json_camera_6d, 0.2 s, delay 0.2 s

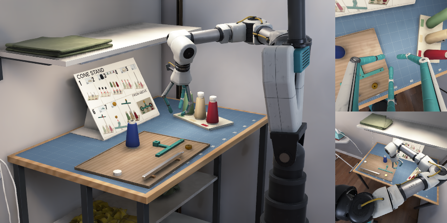R 43 -5 2200, -7 81 59, 98 -6 20, 41, tips 0 -28 200, 23 13 200, -22 13 199. Camera 772, 0 -96 -30
{"arm": {"position": [0.043, -0.005, 2.200], "rotation": [-0.199, -0.589, 0.783, 0.978, -0.063, 0.201], "gripper": 0.041, "thumb": [0.000, -0.028, 0.200], "index": [0.023, 0.013, 0.200], "middle": [-0.022, 0.013, 0.199]}}

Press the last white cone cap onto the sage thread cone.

{"arm": {"position": [-0.015, 0.049, 2.102], "rotation": [-0.195, -0.597, 0.778, 0.978, -0.057, 0.202], "gripper": 0.040, "thumb": [0.000, -0.026, 0.200], "index": [0.022, 0.013, 0.200], "middle": [-0.023, 0.013, 0.199]}}
